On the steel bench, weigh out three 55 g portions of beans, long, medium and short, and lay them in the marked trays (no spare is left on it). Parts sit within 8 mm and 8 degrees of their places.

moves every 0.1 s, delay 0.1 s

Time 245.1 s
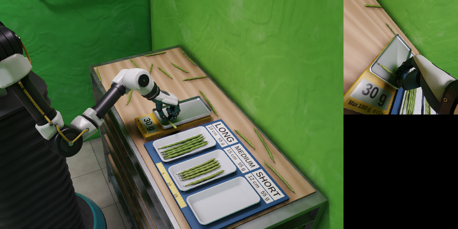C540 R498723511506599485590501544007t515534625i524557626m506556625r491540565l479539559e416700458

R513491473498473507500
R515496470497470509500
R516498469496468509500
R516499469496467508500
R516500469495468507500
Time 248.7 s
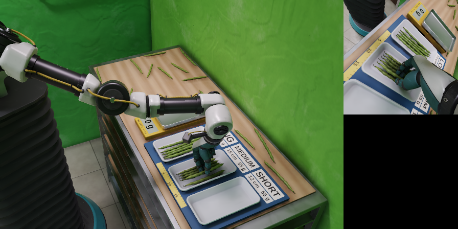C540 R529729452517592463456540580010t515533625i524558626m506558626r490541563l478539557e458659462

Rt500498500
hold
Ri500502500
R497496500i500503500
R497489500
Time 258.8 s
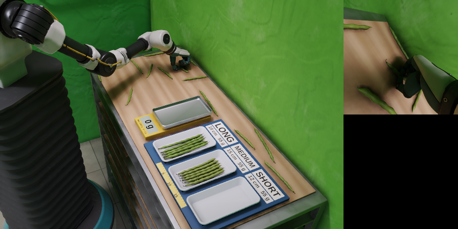C540 R512739617514598486571500571000t518535606i519557607m506543572r490540564l478539557e433686549

R499490499i500497500m500500497r500500497l501501498
R499483500m500500497l500500498
R499479500m500500497r500501497l500501498
R498480500t500503499l500501498
R499487500m500501498
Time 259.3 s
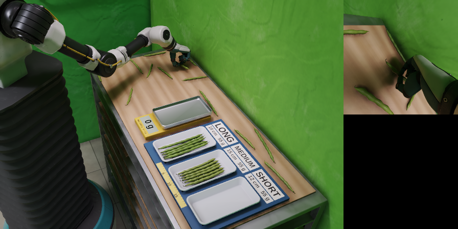C540 R512733617515598486571500571000t518536606i519556608m506544568r490540560l479540555e433686549

Rr500501499
Rt500502499
Rm500500501r500501500l500500501
Rr500500501
R499497497
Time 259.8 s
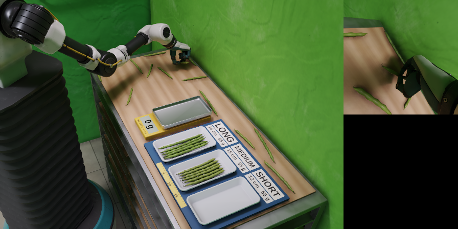C540 R512731617514598486571500571000t518536606i519556608m506544567r490542560l478541554e433686549

R502496484499502499500
R505494467498505498500
R509493453498507498500
R511492444497507497500
R511491441497508497500
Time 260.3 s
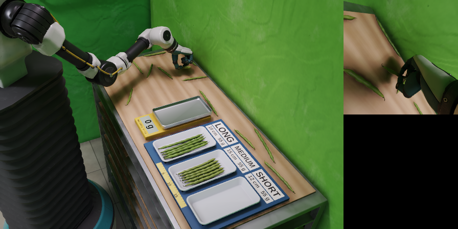C540 R516729601516597482576500565000t518536606i519556608m506544567r490541560l478541555e434691540

R511491441497509498500
R512491442496509498500
R511492442496508498500i501497498
R511492441496508498500
R512491441496508498500
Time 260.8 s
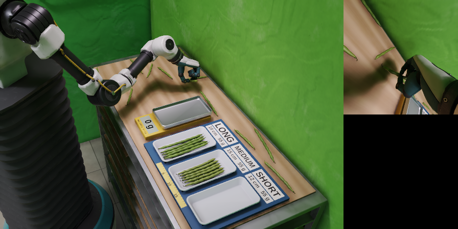C540 R523725568517595474585500553000t518536606i519556608m506544567r490541560l478541555e440695514

R512491442496509498500m500500501
R512491442497509499500
R511492444497508499500
R510494448496507499500
R508500457497506499500
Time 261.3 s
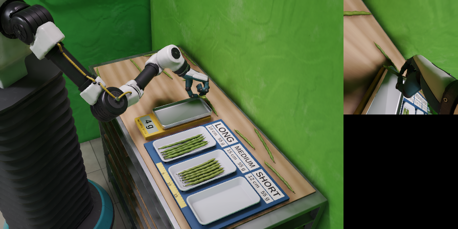C540 R530722537515593465592500539000t518536606i519556608m506544568r490541560l478541555e449684483

R507505467498505499500
R504510481498504499500
R501513493
R499509500
hold
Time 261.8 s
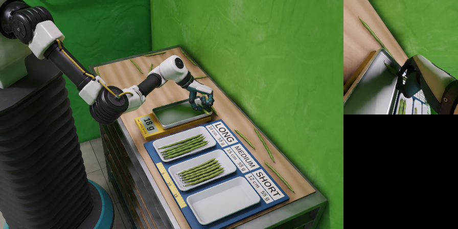C540 R532727524514591462595500533000t518535606i519556608m506544568r490541560l478541555e451676472

hold
hold
hold
hold
R500499501
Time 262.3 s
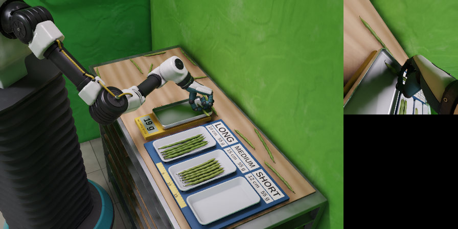C540 R532727525514591462595500533000t518535606i519556608m506544568r490541560l478541555e451676473

hold
hold
hold
Rt500501500i500499500
Rt500501500i500499500
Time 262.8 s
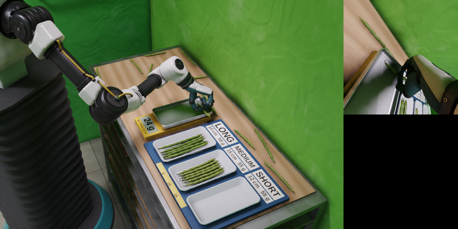C540 R533727525514591462594499533000t517535606i519556608m506544568r490541560l478541555e451676473

Rt500498500i500502500
Rt500495501i500504500
Rt500494501i499507500m500500501r500500501l500500501
Rt500497500i499506500m500499504r500499503l500500502
Rt500499499m500499505r500499504
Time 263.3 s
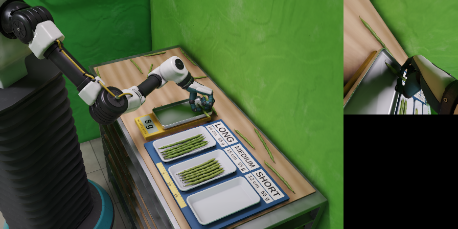C540 R533727525514591461594499533007t517530607i519561608m506544569r490541561l478541555e451676473

Rr500499503l500500502
R499493505500497500500m500500502r500500502
R498482513500492500500r500500502l501498503
R497478526500485500500m500500501
R496485541500476500500
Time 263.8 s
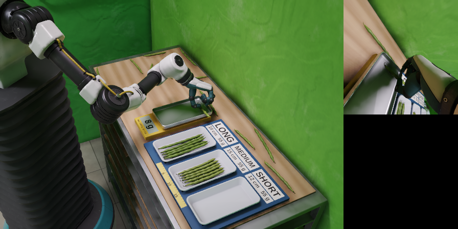C540 R532723528517591463591499541008t517530606i518564608m506543573r490540565l479539559e452675472

R495493552500469500500
R495497556500466500500
R496499556500466500500
R497500556500466500500
R496500555500466500500
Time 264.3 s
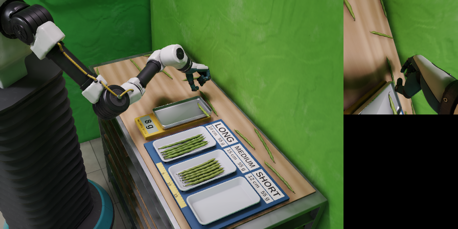C540 R531720560536591480548501587008t517530606i518564608m506543574r490540566l479539560e451684489

R496500553500466500500
R497500553501466500500
R497501552501467500500
R497505548500470500500
R497513540500475499500
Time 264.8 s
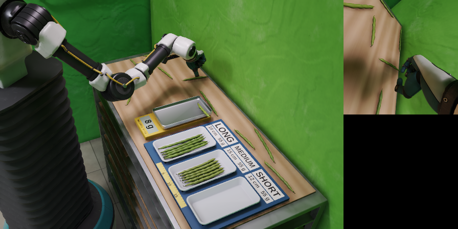C540 R530722587540592502495500600008t517530606i518564608m506543574r490540566l479539560e453685509

R497519528501482499500
R498522513500490500500
R499518502500497500500
R498508498
hold
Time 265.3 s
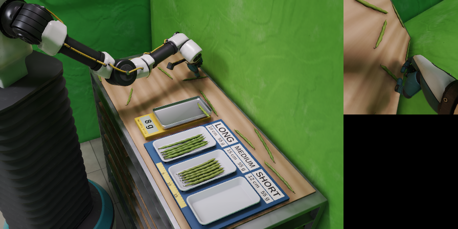C540 R529732597539592511473500596008t517530606i518564608m506543574r490540566l479539560e454681525

hold
hold
hold
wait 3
R498505498
R499512498
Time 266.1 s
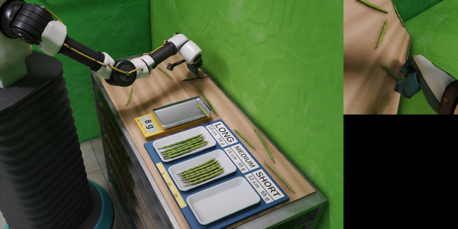C540 R529733597539591511473500596008t517530606i518564608m506543574r490540566l479539560e453681525

R498513499
R498508500
R498504500
hold
Ri499501500
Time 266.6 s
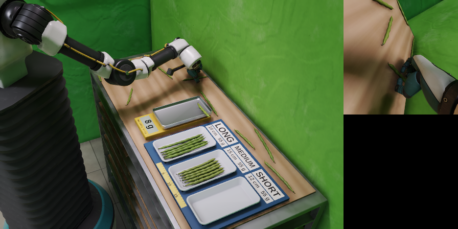C540 R529738597539591511473500596008t517530606i518563607m506543574r490540566l479539560e453681526

hold
Rt500505500i500496500
hold
hold
Ri500496500
Rt500501500i500496500
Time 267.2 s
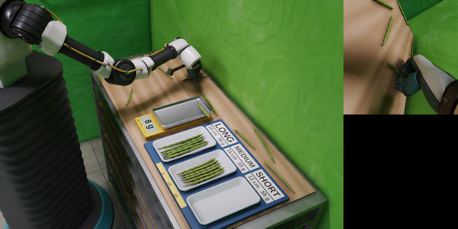C540 R529738597539591511473500596001t517535606i518560607m506543574r490540566l479539560e453681527

Rt500501500i500496500
Rt500502500i500495500
Rt500498500i500499500
Rt501501499i501498499m500500499r500500499l500501499
Rm500500497r500500497l500500497
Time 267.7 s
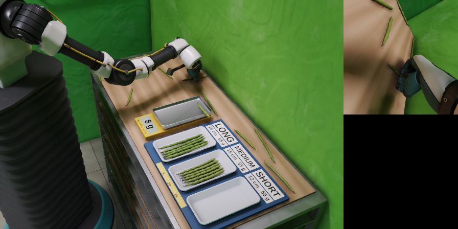C540 R529738597539591511473500596000t517535606i519557608m506543574r490540566l479539559e453681527

R499497499t500503499i500497499
R499492499i500497499m500500497r500500497l501500497
R499485499t500502499m500500497r500500497
R498479500i500498499m500500497l500501498
R498478500r499501498
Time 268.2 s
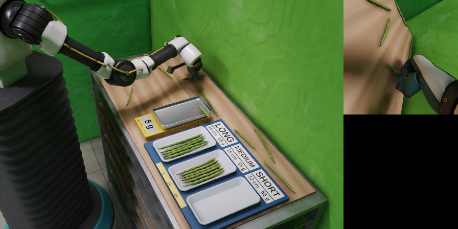C540 R529735596539591511473500596000t517535606i519556608m507543569r491540561l479539555e453681526

R499485500
hold
hold
hold
R496494487500510501500
R494490473500520502500
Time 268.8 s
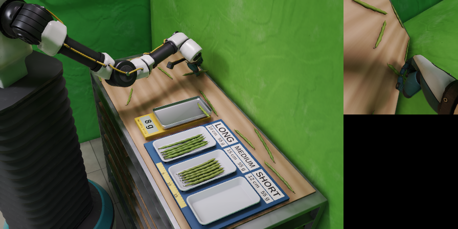C540 R530730597539591511473500596000t517535606i519556608m507543568r490541560l478540554e454681524

R492487463500527503500
R492484458500531504500
R492484456501533505500
R492485457501533505500
R492485457502533505500i500497499m500501500
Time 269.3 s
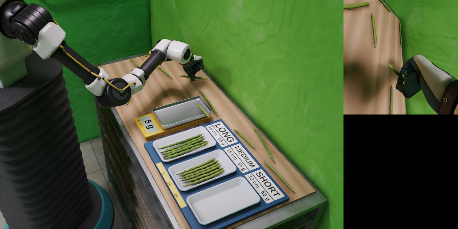C540 R526724576534594492522500597000t517535606i519556608m507543568r490541560l478540554e450687501

R493485456502534505500t500503499m500501499
R493485455502534504500r500501499
R493487456503533504500m500500499l500501499
R494491457504532503500i501497498
R494498461503529503500
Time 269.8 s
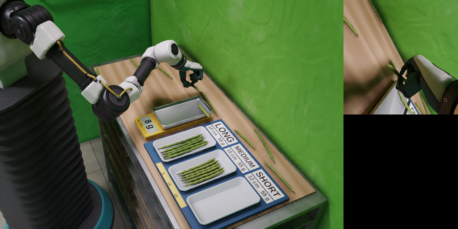C540 R522717552518597481575500566000t517535606i519556608m507544567r490541560l478540554e452678477

R495512472502522502500
R497523483501514501500
R498524493501507501500
R499518499
R500510501m500500501r500500501l501499501
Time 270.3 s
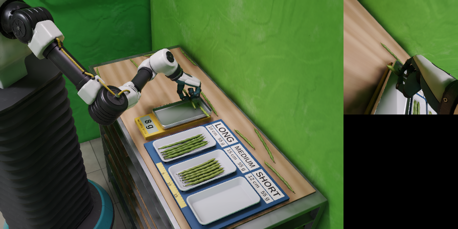C540 R520724538508598481593500537000t517535606i519556608m507544567r490542559l478541554e451674469

hold
hold
hold
Rt500501499i500499499
Rt501500500i500499500
Rt500498500i500502500
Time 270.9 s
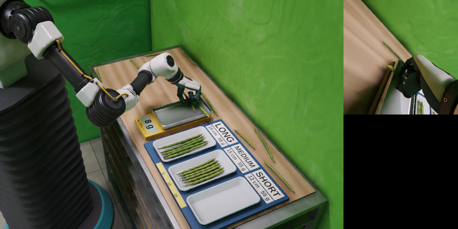C540 R520727538508598481593500537000t517535606i519556608m507544568r490542560l479540555e449677470

Rt500495500i500505500
Rt499494500i499508500m500500502r500500501l500500501
Rt500497500i499506500m500500504r500499503l500499502
Rm500500505r500498503l500499504
Rr500499503l501499503
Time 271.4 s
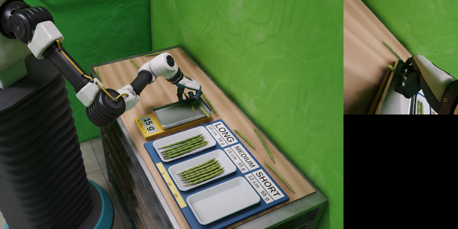C540 R520727538508598481593500537009t517530606i518563608m507544570r490541562l478540556e449677470

R497492506499498500500m500500502r500500502
R494481515499494500500m500500501r500500502l500500501
R488479531499488499500
R482488549498481498500m500500501l500500501
R478497561497477498500
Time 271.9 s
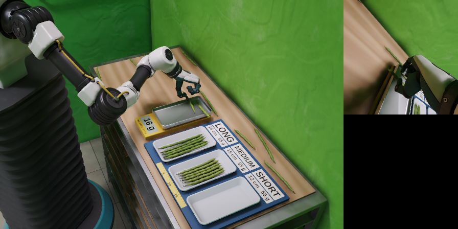C540 R518722545510598481589500545009t517530606i518564608m507544573r490540565l478539559e449679474

R477500566497475498500
R478501564497475498500
R477501564498475497500
R477501563498475497500
R477501561498475497500
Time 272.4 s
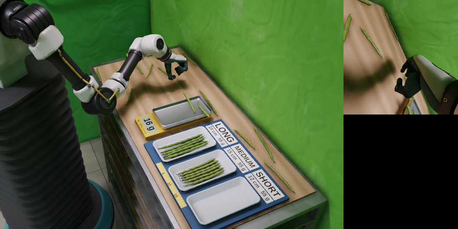C540 R506722579522596483560500580009t517530606i518564608m507544574r490540566l479539560e435698508

R477501562499474496500
R477501562499474496500
R477501561500475497500
R477501561500475497500
R478502559500476496500
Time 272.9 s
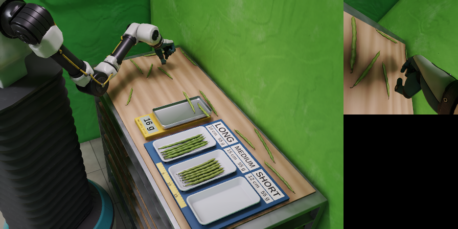C540 R493724617534594495513501599009t517530606i518564608m507544574r490540566l479539560e424695541

R478501559501476496500
R480503555501477497500
R483507547501480497500
R487512533501486498500
R492518518501492499500
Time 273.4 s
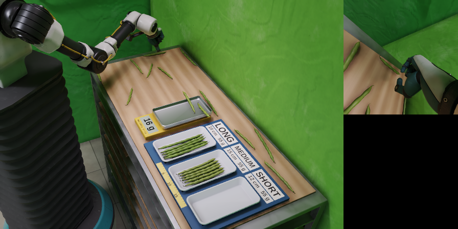C540 R484726645539592509475501597009t517530606i518564608m507544574r490540566l479539560e423685557

R497516505
R499508499
hold
hold
hold
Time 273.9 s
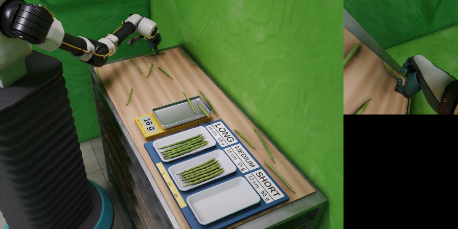C540 R482733650538591513468500595009t517530606i518564608m507544574r490540566l479539560e424681560

R500505500
R502512500500499500500
R501513500
R500509499
R498504499
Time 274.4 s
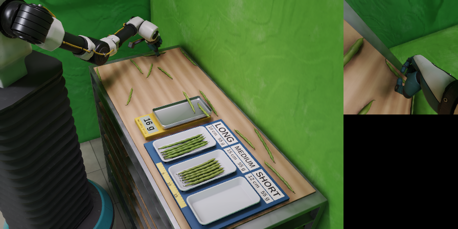C540 R483737650538591513467500595009t517530606i518564608m507544574r490540566l479539560e425680561

hold
hold
R499499499
Rt500505500i500495500
hold
hold
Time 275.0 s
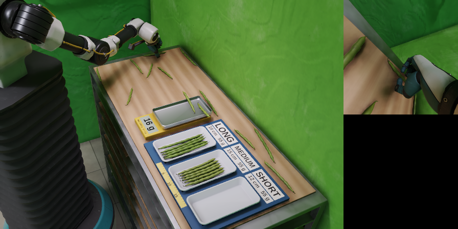C540 R483738650538591513467500595008t517531606i518563608m507544574r490540566l479539560e425680561

Ri501495500
Rt500501500
Rt500501500i500495500
Rt500497500i500495500
Rt500500499i500499499
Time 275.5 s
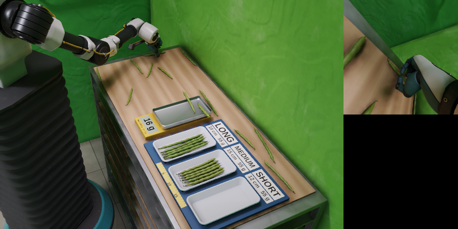C540 R483738650538591513467500595000t517535606i519557608m507544574r490540566l479539560e425680561

R499498499t500502498i500499498m500500497r500501498l501501498
R499493499i500500499r500500497
R499485500t500503499i500498499m500500497r500500497l501500497
R498479500t500502500i500498500m500500497r500500497l500500498
R498479500m500500497l500500498
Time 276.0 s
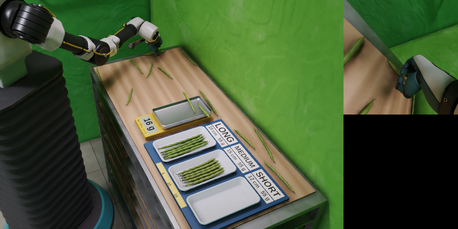C540 R483736650538591513467500595000t517535605i519556607m507544571r490540563l479539557e425681561

R498486500r500501498
Rl500501499
hold
hold
R504495481500506499500
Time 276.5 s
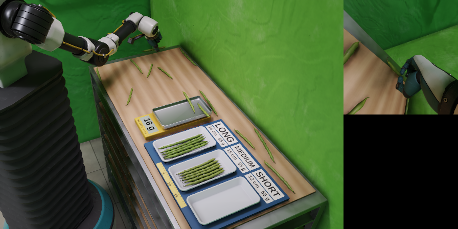C540 R483731650538591513467500595000t517535606i519556608m507544568r490541560l479540555e425681560

R510492461501513498500
R513492447501517497500
R515491442500519497500
R516491439499521497500
R516490441500521497500
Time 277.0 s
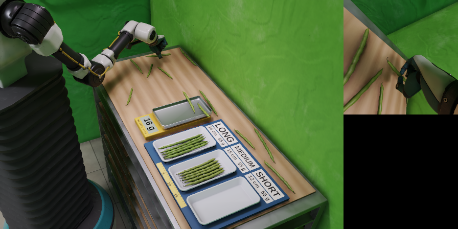C540 R490727626544590503494500600000t517535606i519556608m507544568r490541560l479540555e421694544

R517490440500521497500t501503499i501497498
R517491440499520497500m500500499l500500499
R517491440498520497500r500501499
R517490440498521498500t500503499m500500498
R517490440498521498500
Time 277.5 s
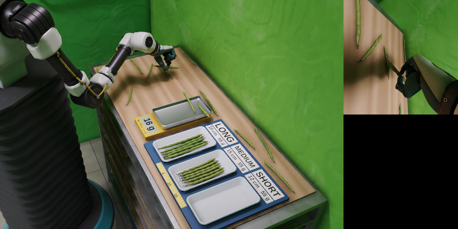C540 R501722589546587483535500594000t518535606i519556608m507544567r490542560l478540554e424702517

R517490440498521497500
R518490440498520497500
R518490441498520497500
R518490440497521498500t500502499i500497499
R517491441497521498500t500503499
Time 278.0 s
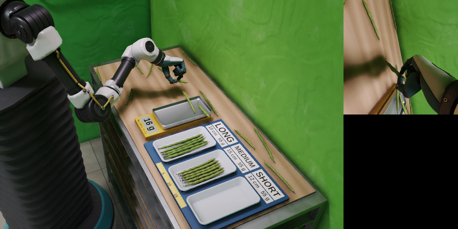C540 R510718559541585466565500576000t518535606i519556608m507544566r490542560l478540554e432698495

R518491441497521498500
R518491441498520498500t500502499
R517496444498519498500m500500501
R515503450497518499500
R510515465498513500500r500499501l501500501
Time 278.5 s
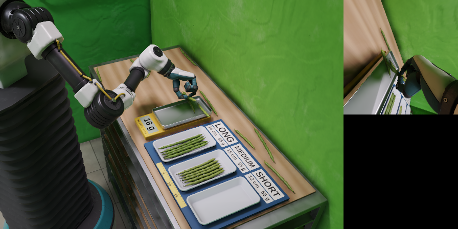C540 R520716524526581448589500545000t517535606i519556608m507544567r490542560l478540554e450672466

R506524481499507500500m500500501
R502525493499503499500
R500519499
R499510502
R499502501500500500500
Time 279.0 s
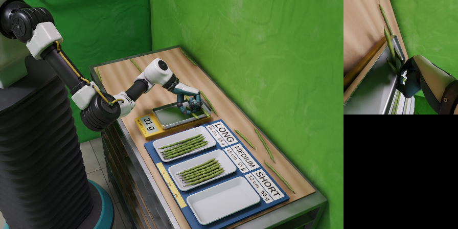C540 R522726519523581445592500538000t517535606i519556608m507544568r490541561l479540555e445678467

R499499501
hold
Rt500502499i500498499
Rt500501500i500499500
Rt500499500i500501500
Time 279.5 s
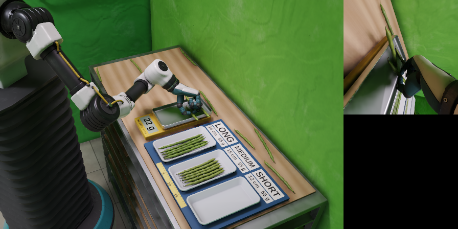C540 R522727519523581446592500538000t517535606i519556608m507544568r490541561l479540555e445679468

Rt500496500i500503500
Rt500494500i499506500
Ri499507500m500500502r500500502l500500502
Rt500498500m500500505l500499503
hold
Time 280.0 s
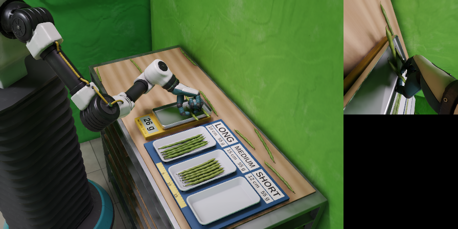C540 R522727519523581446592500538009t517529606i518563608m507544570r490541562l479540557e445679468

R499497501m499500504r500500502l500499502
R499492501l500500502
R500485500r500500502
R500481500r500500502
R499480501
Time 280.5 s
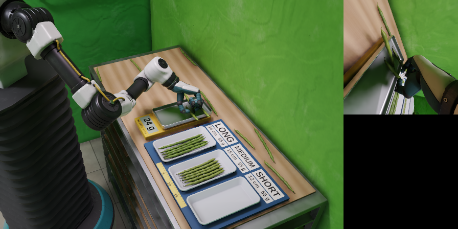C540 R522723519523581446592500538009t517530606i518564608m506543574r490541565l478539559e447677467

R499486501r500499501
hold
hold
hold
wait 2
R500499502
